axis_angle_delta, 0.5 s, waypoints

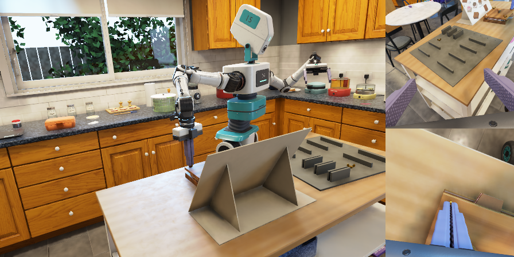R 110 -736 75, 0 0 -100, 23 97 0, 2. L 404 280 314, 28 -82 -50, -95 -30 -3, 128. Base. Camera 771 -1575 535, -58 77 -28, 81 59 -6

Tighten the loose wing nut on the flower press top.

right position: 0.1 -0.1 -0.1; rotation: 0.00 0.00 -1.00 67.8; gripper: 0.0
left position: 0.0 0.0 0.0
base: 0.0 0.0 0.0
